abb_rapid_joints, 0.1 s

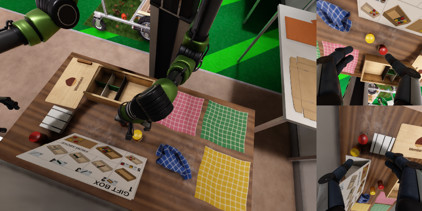R joints 2 39 60 25 -68 140, 749 -203 256, -1 0 -100, -82 -57 1, 74, tips 0 -46 146, 12 45 147, -12 45 147. L joints 7 2 116 38 -99 122, 484 204 259, 0 0 -100, 45 -89 0, 74, tips 0 46 145, 12 -45 146, -12 -45 146. Torso joints 790. Base. Camera 590 344 813, -38 -18 -91, -57 82 7
T_ROB_R: MoveAbsJ [2.1,39.0,60.2,24.7,-67.6,140.3], vmax, fine, tool0;
T_ROB_R: g_MoveTo 73.6;
T_ROB_R: Set_thumb [0.0,-46.0,145.8];
T_ROB_R: Set_index [11.5,44.5,146.8];
T_ROB_R: Set_middle [-11.5,44.9,146.7];
T_ROB_L: MoveAbsJ [7.1,1.9,115.8,37.8,-99.3,121.9], vmax, fine, tool0;
T_ROB_L: g_MoveTo 73.7;
T_ROB_L: Set_thumb [0.0,46.1,145.4];
T_ROB_L: Set_index [11.5,-44.8,146.5];
T_ROB_L: Set_middle [-11.5,-44.8,146.5];
Set_torso [790.0];
Set_base [0.0,0.0,0.0];

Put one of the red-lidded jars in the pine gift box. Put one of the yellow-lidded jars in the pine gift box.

T_ROB_R: MoveAbsJ [1.9,45.0,51.1,22.9,-62.6,143.1], vmax, fine, tool0;
T_ROB_R: g_MoveTo 74.1;
T_ROB_R: Set_thumb [0.0,-46.3,145.8];
T_ROB_R: Set_index [11.5,44.7,146.5];
T_ROB_R: Set_middle [-11.5,44.9,146.6];
T_ROB_L: MoveAbsJ [6.3,1.7,117.4,37.8,-99.9,123.8], vmax, fine, tool0;
T_ROB_L: g_MoveTo 74.4;
T_ROB_L: Set_thumb [0.0,45.8,145.3];
T_ROB_L: Set_index [11.5,-45.3,146.5];
T_ROB_L: Set_middle [-11.5,-45.3,146.5];
Set_base [-0.1,0.0,0.0];
